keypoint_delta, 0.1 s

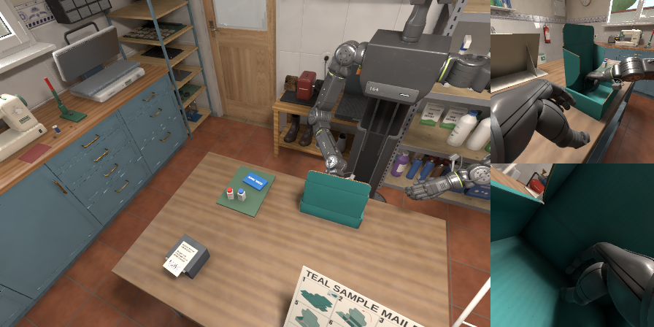R 280 957 623, -13 93 -35, -32 -37 -87, 22, tips 12 22 105, 18 57 105, 4 57 105, -10 57 102, -23 58 92. L 575 829 626, -45 73 51, 83 12 55, 48, tips 13 -9 104, 18 -70 106, 3 -70 105, -10 -70 102, -23 -72 92. Base. Camera 1832, -6 71 70, 100 9 0

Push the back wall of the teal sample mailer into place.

R507483515502501503500498495t500498499i500502500m500502500r500502500l500502500 L500500500t500501500m500500500r500500500l500501500 B500500500
